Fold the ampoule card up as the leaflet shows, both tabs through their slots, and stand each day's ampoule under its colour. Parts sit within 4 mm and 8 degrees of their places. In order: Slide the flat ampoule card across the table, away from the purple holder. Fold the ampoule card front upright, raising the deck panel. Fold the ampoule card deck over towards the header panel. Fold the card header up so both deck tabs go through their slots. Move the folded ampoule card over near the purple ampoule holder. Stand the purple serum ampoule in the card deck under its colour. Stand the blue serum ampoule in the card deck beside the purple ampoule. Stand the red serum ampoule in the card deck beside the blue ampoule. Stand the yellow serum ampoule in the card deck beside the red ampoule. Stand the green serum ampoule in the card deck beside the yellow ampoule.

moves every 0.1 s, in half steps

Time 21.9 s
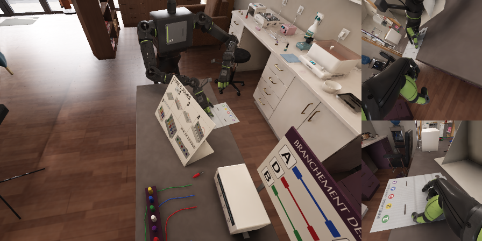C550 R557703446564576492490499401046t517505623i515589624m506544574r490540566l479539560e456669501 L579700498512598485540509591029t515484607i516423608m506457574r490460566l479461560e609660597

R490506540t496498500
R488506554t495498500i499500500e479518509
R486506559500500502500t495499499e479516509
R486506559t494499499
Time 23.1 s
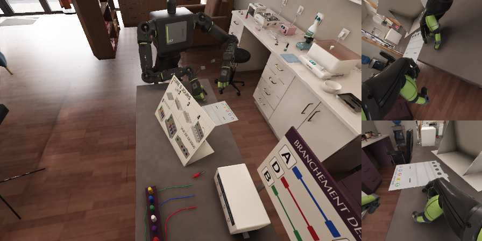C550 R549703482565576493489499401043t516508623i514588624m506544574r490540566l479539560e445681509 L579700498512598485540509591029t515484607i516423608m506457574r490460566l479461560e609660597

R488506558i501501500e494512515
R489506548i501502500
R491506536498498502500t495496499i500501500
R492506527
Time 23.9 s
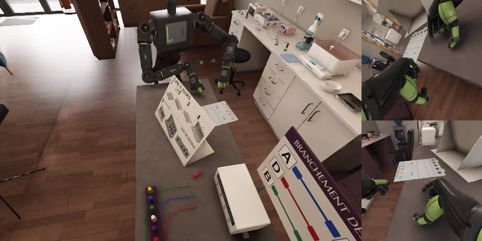C550 R547700493564577493491499400048t511504622i515589624m506544574r490540566l479539560e444684512 L579700498512598485540509591029t515484607i516423608m506457574r490460566l479461560e609660597

R493460483500486500500t502500501i500500499
R490472471500476500500t504504498i500497497e466468463
R486488462500468500500t503508501i500492500m500500499r500500499l500500499e452462461
R485496456500464498500t502501499i500498496m500500501r500500501l501500500e446462465
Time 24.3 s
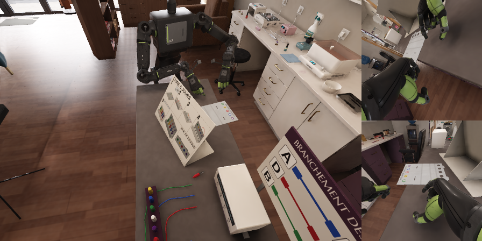C550 R545696486563577506511499401040t515509622i515584623m506544574r490540565l479539559e438678505 L578700498512598485540509591029t515484607i516423608m506457574r490460566l479461560e609660597

R485498456500462498500t500502493i500497492m500500501r500500501l501500500e451458469
R489498463500468500500t501507485i501496487 L501496504500498498500
R492496473500476498500t501512495i501494499m500500498r500500499l500500499 L503492508
R494496487502486498500t499499499i500498495m500500499r500500499l499500500 L503492508500498500500
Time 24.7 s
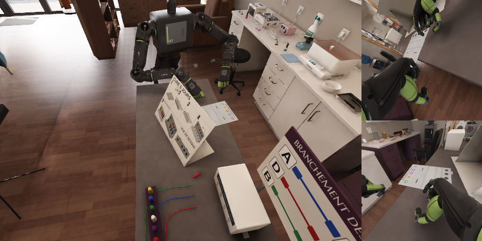C550 R544696479561577520532499405029t516517613i516579614m506544574r490540566l479539559e430670500 L579699499513598486539508592029t515484607i516423608m506457574r490460566l479461560e609660598

R495496495t500500497i500499498
Rt500508496i501491496m500500499r500500499l500500499 L498498502
Rt500500496i500500497m500500501r500500501l501500500
Rt500502501i500497498m500500499r500500499l501500500
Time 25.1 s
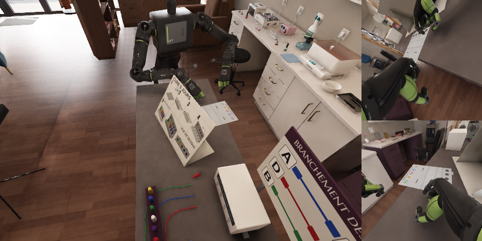C550 R543696479561577521533499406025t516518609i516575609m506543574r490540566l479539559e429669499 L579699499513598486539508592029t515484607i516423608m506457574r490460566l479461560e609660598

Rt500496497i499505498m500500501r500500501l500500501
Ri500503499 Lt500501501i500498501
R481492507 L488494486501496506500t499503503i499497503
R455480513 L472488462502488516500t500502502i500498502
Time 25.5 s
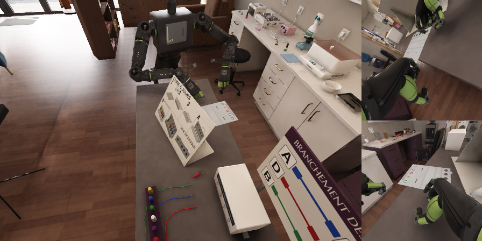C550 R541695480561577520533499406029t516516607i516578607m506543574r490540566l478539560e427669499 L578698496509599486536509593032t515486609i515420610m506457574r490460566l479461560e609660597

R432470518 L457482442503482522500t500503504i500496506
R418466522 L449480431504478526500t500503503i500498503
R424466519e426468507 L449480427502476528500t500505507i500495507
R438472517 L449484427502476530500t500503505i500498504
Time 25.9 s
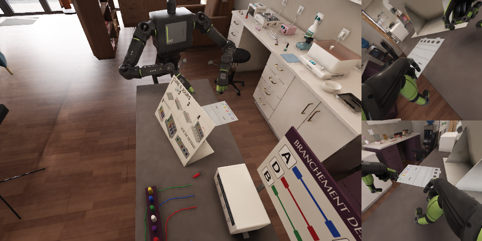C550 R524688483561577520532499405029t516516607i516578607m506543574r490540566l478539560e412664501 L567695481490599489518513598040t515491615i515415617m506457574r490460566l479461560e602665582

R456480515 L449490427504478530500t500504507i500497507
R473486510 L451492428504478530500t500504505i500498504e454506434
R487492506 L451498428502478530500t500504506i500497506
R494496503 L451502428502476528500t500503504i500497503
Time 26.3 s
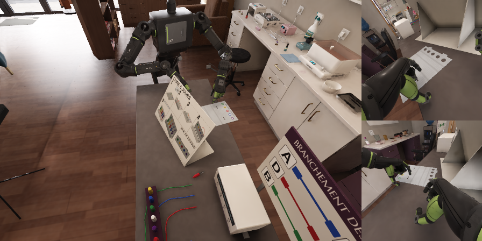C550 R519686485561576521533499406029t516516607i516578607m506543574r490540566l478539560e405660502 L555694464469594489498511599047t515496623i515411624m506457574r490460566l479461560e592667567

L449508431502476528500t502504502i500495502
R500498502498500500500 L449508431502478528500t502503501i500499501
L452510432502478528500t502506501i500494501
L454512434502478528500t498502500i500498500
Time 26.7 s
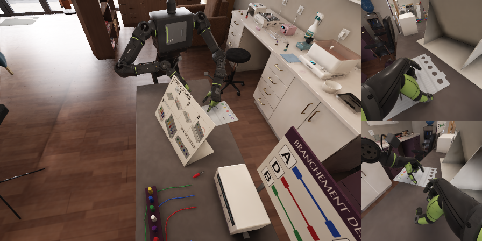C550 R519686484561577520533499406029t516516607i516578607m506543574r490540566l478539560e405660502 L543696448451586485480505598055t517501625i515405626m506457574r490460566l479461560e578668555

L462510445501480522500t498505500i500494500
L470506458500484516500
L482504472500490512500
L492500487499494506500t500501500
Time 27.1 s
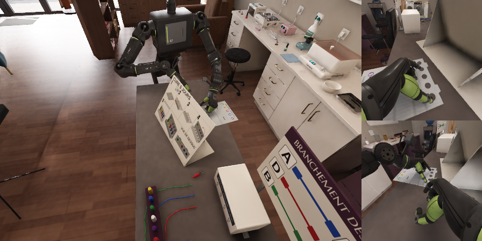C550 R519686484561577520533499406029t516516607i516578607m506543574r490540566l478539560e405660502 L537698438442579481470501595062t515505625i515400625m506457574r490460566l479461560e568667548

L497498496
L500498500500500502500
hold
hold
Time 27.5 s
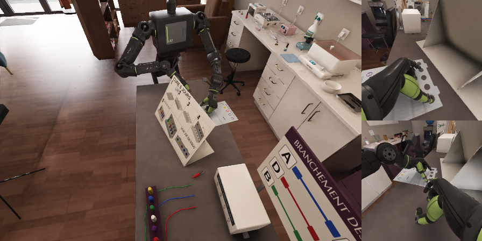C550 R519686485561577520533499406029t516516607i516578607m506543574r490540566l478539560e405660502 L537698438441579481469500595062t515505625i515401626m506457574r490460566l479461560e567666547

hold
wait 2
R503498504 L503498506
R505498503 L505498505
hold
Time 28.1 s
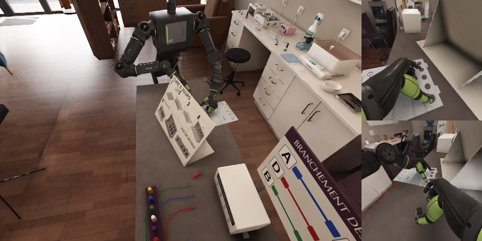C550 R519686485561577520533499406029t516516607i516578607m506543574r490540566l478539560e405661502 L537698438442579481469500595062t515505625i515401626m506457574r490460566l479461560e567666547

hold
hold
L493508497
L489520492
L491520493
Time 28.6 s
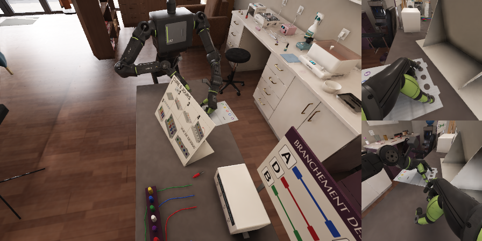C550 R519686485561577520533499406029t516516607i516578607m506543574r490540566l478539560e405661502 L536701437441579481469500595062t515505625i515401626m506457574r490460566l479461560e565666546

L498514498
L500510502
L501506504
L501504504
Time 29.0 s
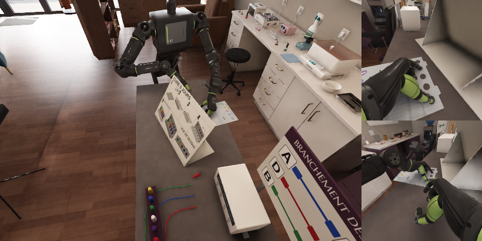C550 R519686485561577520533499406029t516516607i516578607m506543574r490540566l478539560e405661502 L536703436441579481469500595062t516506625i515401626m506457574r490460566l479461560e564666545

hold
Lt498500500
R500498502 Lt497500500
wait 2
L493504523
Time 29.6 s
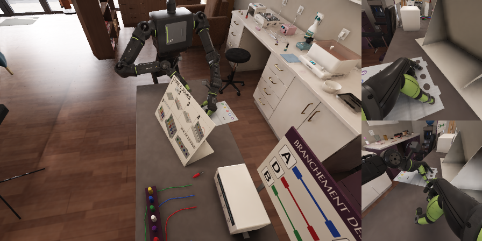C550 R519686485561577520533499406029t516516607i516578607m506543574r490540566l478539560e405661502 L536703436441579481469500595062t517506625i515401626m506457574r490460566l479461560e564666545

L488504544i500501500
L490504554500498498500t498495501i500506501m500500499r500500499l500500499
L489504552t498491501i500510502m500500497r500500497l501500497e526532541
L487506552t498492501i500509502
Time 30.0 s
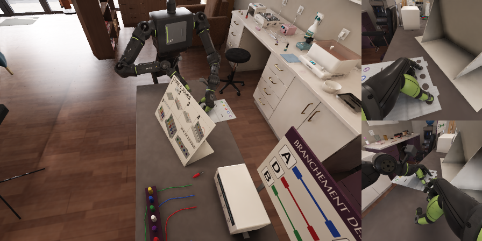C550 R519686485561577520533499406029t516516607i516578607m506543574r490540566l478539560e405661502 L533703445442579480468501595054t518500626i515406627m506457573r490460565l479461559e569673553

L487506552500500500500t497497500i500504501m500500497r500500497l501499497
L487508552500498500500t497502500i499500500m500500497r500500497
L489508552t497505499i500498499m500500497r500500497l500500498
L489508552t496506499i499497499m500500497r500499498l500499498
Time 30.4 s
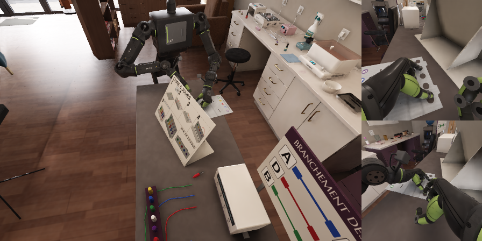C550 R519686485561577520533499406029t516516607i516578607m506543574r490540566l478539560e405661502 L531703455442579478467501594050t519497626i515406627m506457569r490460561l479460555e572679562

L489506552l500500499
L489506552502498500500t495508498i499495499m500500506r500500506l500501505
L489506552t495508498
L489506552t495508498i500497499
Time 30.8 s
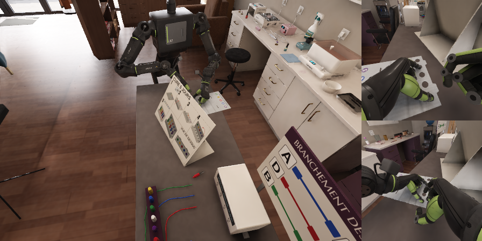C550 R519686485561577520533499406029t516516607i516578607m506543574r490540566l478539560e405661502 L528703465442579478465501594059t518503625i515401626m506457573r490460565l479461559e574684569

L489504550500500500500t495507498
L490504544t494505498
L493504535500498500500t494503499i500501500
L496504529t494501499
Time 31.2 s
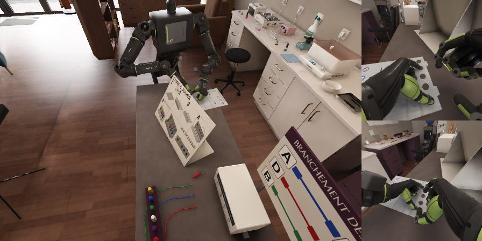C550 R519686485561577520533499406029t516516607i516578607m506543574r490540566l478539560e405661502 L526703474442579478464501593065t516509624i515400625m506457574r490460566l479461560e574687576

L497504521
L498504512t495499500i500501501
L499504508
Lt495500500
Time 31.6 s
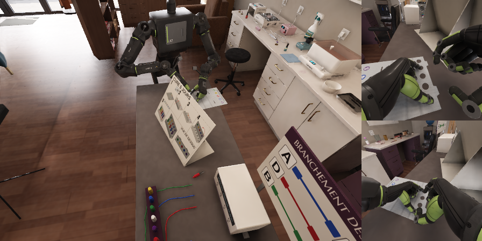C550 R519686485561577520533499406029t516516607i516578607m506543574r490540566l478539560e405661502 L526703476442578478464500593063t516507624i515400626m506457574r490460566l479461560e574688578

hold
hold
L505486503
L508470503499502496500
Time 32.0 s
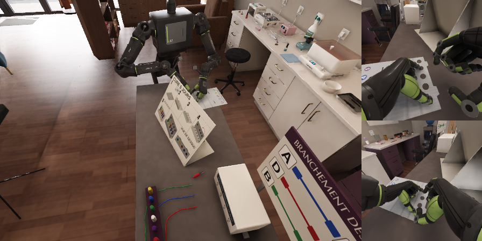C550 R519686485561577520533499406029t516516607i516578607m506543574r490540566l478539560e405661502 L526701476443579478464500593063t512507624i515401626m506457574r490460566l479461560e575687577

L521464505497506490500t500499500e529478490
L534472511496512484500t503495500i500502499
L547480515497518480500t504495500
L553488518497522476500t503496500i500503499
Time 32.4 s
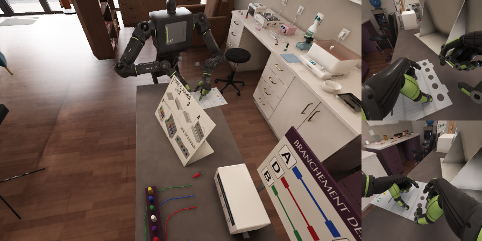C550 R519686485561577520533499406029t516516607i516578607m506543574r490540566l478539560e405661502 L535696478451585482475506597057t514502624i515404625m506457574r490460566l479461560e583682577

L557488520496524472500t501495500i500505500
L560490522496526470500t500494501i500507501
L557492520496526472500t501481500i501519501m500500498r500500498l500500498
R504500501 L556494520496524472500t500497498i499504495m500500501r499500500l501500500
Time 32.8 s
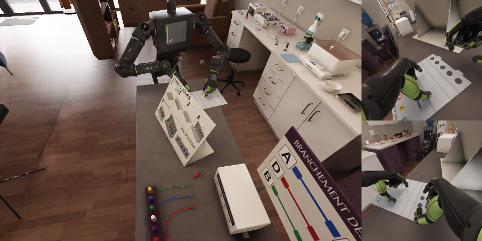C550 R519686485561577520533499406029t516516607i516578607m506543574r490540566l478539560e405661502 L548695483469594487496512599036t515489625i516418626m506457573r490460565l478461559e593674580

R523508495 L558496522496524472500t500500493i499500492m500500501r500500501
R547518487500502500500 L558500522496524472500t500497498i500501500m500500499r500499500l501500500
R564526483500504500500 L557502520496524472500t501483498i502516500m500500497r500500497l500500498
R572528479500504500500 L558506522496524472500t500501496i500502492m500500501r500501500l500500501
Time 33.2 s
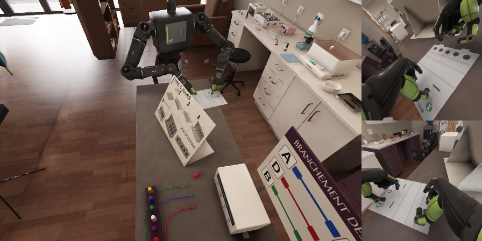C550 R531691481561577519531499405029t516516607i516578607m506543574r490540566l478539560e415665500 L561696488488599488518514597025t516481621i516426622m506457572r490460564l479461558e601667585

R566526482500504500500 L556508522496524472500t499507494i499495492m500500502r500500501l500500501
R553520486 L554506522496524472500t499507492i499492492
R535514491 L552506521496522472500t500499492i501501493
R521506495498502500500e524502497 L545506520497520476500t501496492i501504493
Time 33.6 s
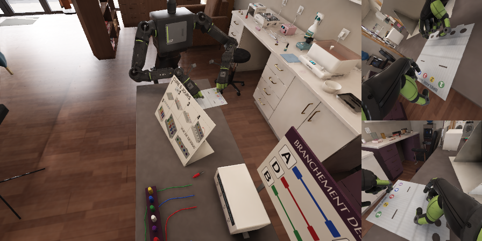C550 R542696479561577518530499405029t516516607i516578607m506543574r490540566l478539560e427670500 L574698492506599486537511592034t515487611i516421610m506457574r490460566l479461560e607662591

R512504496e516498496 L530504514498514484500t500496498i500503499
R506502497500502500500 L517502508499508490500t500490498i500508499m500500497r500500498l500500498
R502500500 L507500503501504494500t500497499i500502499m500500499r500501500l500500499
L500498502t501494498i501505497m500500498r500500498l500500499
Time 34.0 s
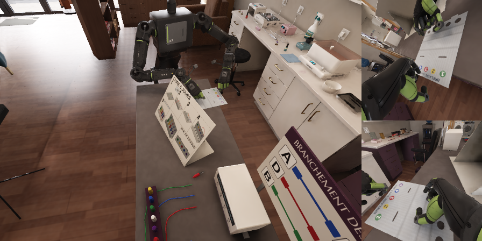C550 R543696478561577518529499404029t516516607i516578607m506543574r490540566l478539560e430669499 L578699494512598485543508590024t516481608i516426608m506457573r490460565l479461558e608660593

L496498501500500500500t500504498i499496499m500500502r500500501l500500501
Lt500504499
hold
L498498502i500498500
hold
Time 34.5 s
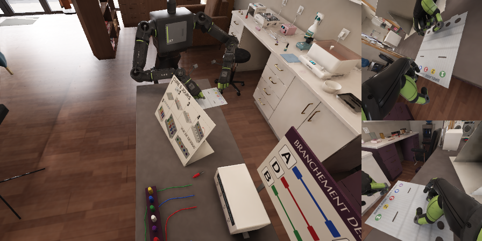C550 R543696478561577518529499404029t516516607i516578607m506543574r490540566l478539560e430669499 L578699494512598485543509590030t516484607i516422607m506457575r490460566l478461559e608660593

hold
R496498501 L496498501
hold
R496498501 L496496501
L496496501
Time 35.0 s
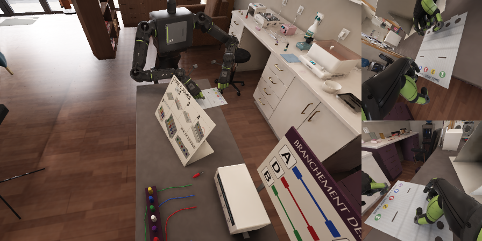C550 R543696478561577518529499404029t516516607i516578607m506543574r490540566l478539560e429669499 L578699493512598485543508590030t516484607i516422607m506457575r490460566l478461559e608660593

hold
hold
R498520502t499497503i499503504 L492516497
R499538504t499496505i499505508 L487534494
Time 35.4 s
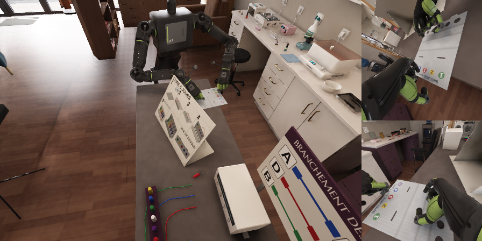C550 R543699478561577518529499404032t515515609i515580610m506543574r490540566l478539560e429670500 L577702493512598485543508590030t516484607i516422607m506457575r490460566l478461559e608661593

R499536504t499495506 L487532494
R498520502t500496505i500504505 L493520497
R498514502t501494510i500506510 L496512501
R498510502t500494510i500505508 L498508502
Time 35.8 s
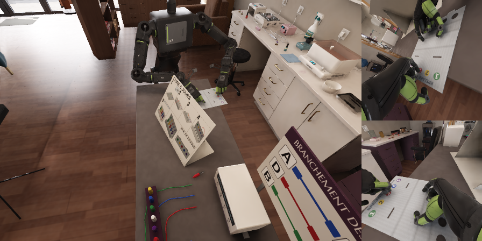C550 R543703478562577517529498404042t516508619i516587622m506543574r490540566l478539560e429673502 L575706492512598485543508590030t516484607i516422607m506457575r490460566l478461559e606663592

Ri500503505 L498504502
R498512502i499503501
Ri499503501
Rt496496500i499504501
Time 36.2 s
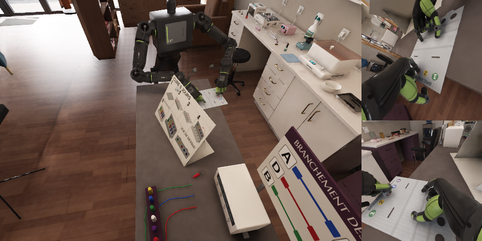C550 R543703478562576517529498404043t519507624i516586625m506543574r490540566l478539560e429673502 L575707492512598485543508590030t516484607i516422607m506457575r490460566l478461559e606664592

Rt495496499i499505500
Rt494496499i498506499
Rt493496499i498506499 L500498500
L502498500
Rt493496499i498505499
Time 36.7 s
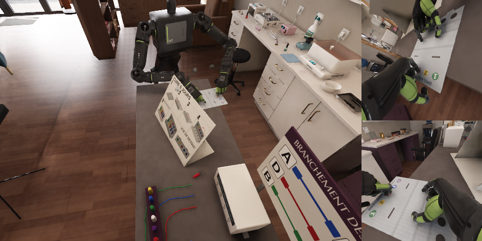C550 R543703478562576517529498404045t517506623i515588624m506543574r490540566l478539560e429673502 L576707492512598485543509590030t516484607i516422607m506457575r490460566l478461559e606664592

Rt493497499
Ri498505499
Rt493498500 L498498500
Rt492498500 L494500499500502500500
R496516501 L488502498
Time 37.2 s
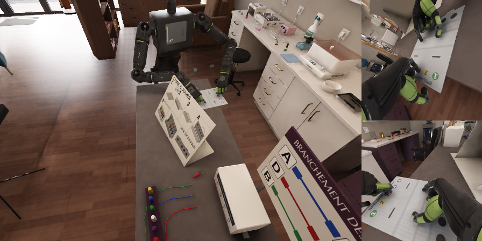C550 R543703478562576518529499404046t517507622i515591624m506543574r490540566l478539560e429673502 L575707492512598485543509590030t516484607i516422607m506457575r490460566l478461559e606664592

R496518501 L486504498
Rt492498499i499502500 L486502498i500500501
L488502498
Rt491498499
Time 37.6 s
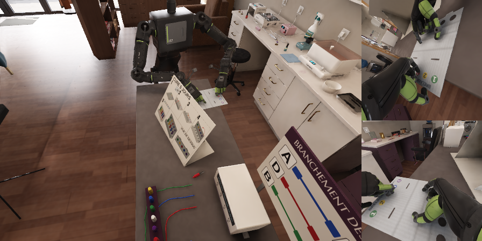C550 R543703478563576518529498404046t517506622i515591624m506543574r490540566l478539560e429673502 L574707491512598485543509590030t514485607i516423607m506457575r490460566l478461559e605665590

Ri499501500 L492496499
L492482499t502499499
L492464497497498505500t503499499
R494518503i499500501 L487448496488494512500
